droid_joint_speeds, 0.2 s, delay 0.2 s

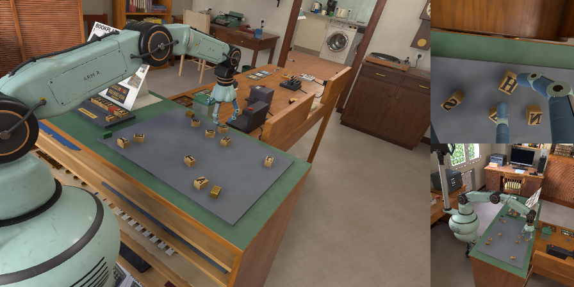R joints 94 68 40 7 68 108, -84 -724 920, -4 -10 -99, -91 41 -1, 100, tips 0 -111 126, 27 16 147, -27 16 147. Torso joints 276. Base. Camera -586 164 1412, 43 -74 -51, -81 -57 14

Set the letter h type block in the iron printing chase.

[-0.04, 0.16, -0.10, -0.06, -0.06, 0.14, 0.30, 0.000, 0.000, 0.000, 0.000, 0.000, 0.000, 0.000, 0.000, 0.000, 0.000, 0.000, 0.000, 0.00]
